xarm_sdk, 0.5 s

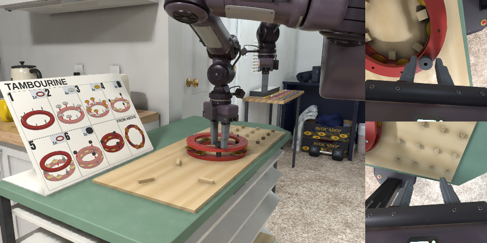R 379 -289 196, 0 0 -100, 32 -95 0, 51. L 405 55 67, 0 0 -100, -91 41 0, 35. Base. Camera 24 887 334, 51 -83 -22, -85 -52 0
right.set_servo_cartesian([379.1, -289.3, 195.9, -179.8, -0.1, 18.7])
right.set_gripper_position(394)
left.set_servo_cartesian([405.4, 55.1, 66.7, -179.9, 0.0, -114.3])
left.set_gripper_position(271)
base.move(0.0, 0.0, 0.0)

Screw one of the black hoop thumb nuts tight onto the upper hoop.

right.set_servo_cartesian([378.9, -289.2, 195.2, -179.9, -0.1, 18.7])
left.set_servo_cartesian([404.8, 54.9, 66.3, -179.9, 0.1, -55.2])
base.move(0.1, 0.0, 0.0)
